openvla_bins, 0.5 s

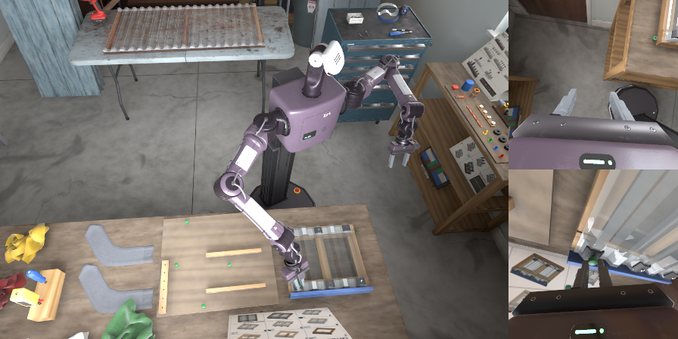R 192 489 1280, 27 84 48, 82 -45 34, 16. L 711 -27 1500, 5 84 55, -99 11 -8, 62. Base. Camera 1404, 2 -58 -82

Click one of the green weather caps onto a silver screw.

128 132 135 128 128 128 0 128 127 128 128 128 128 144 128 128 128
